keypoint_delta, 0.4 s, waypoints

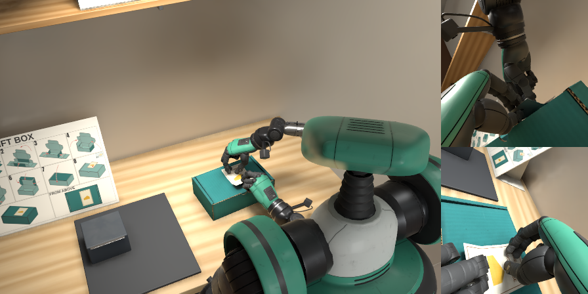R 6 959 1110, -17 98 4, -96 -17 21, 9, tips 15 35 124, 23 59 125, 7 59 125, -10 41 66, -22 39 59. L 47 959 1053, -63 37 68, 20 93 -31, 0, tips 15 -41 124, 23 -52 124, 7 -52 125, -10 -43 56, -22 -42 51. Base. Camera 1912, -2 61 79, 100 4 0

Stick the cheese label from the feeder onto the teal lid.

R500505501505502498496500500t500499500i500499500m500500500r500499500l500500499 L500500500501504499499495502t501489496i499504498m499506497r499500500l501501500 B500500500
